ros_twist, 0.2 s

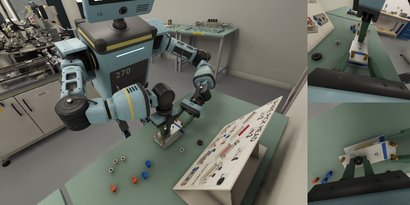R 476 -82 911, 1 0 -100, 8 100 0, 24. L 474 21 898, 2 -93 -37, -100 -2 0, 54. Base. Camera 815 -382 1424, -64 48 -60, 64 76 -9

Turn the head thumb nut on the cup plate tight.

right_twist: {linear: {x: 0.001, y: 0.002, z: -0.001}, angular: {x: 0.00, y: 0.02, z: -2.19}}
right_gripper: {position: 0.000}
left_twist: {linear: {x: 0.000, y: 0.000, z: 0.000}, angular: {x: 0.00, y: 0.00, z: 0.00}}
left_gripper: {position: 0.044}
cmd_vel: {linear: {x: 0.000, y: 0.000}, angular: {z: 0.00}}
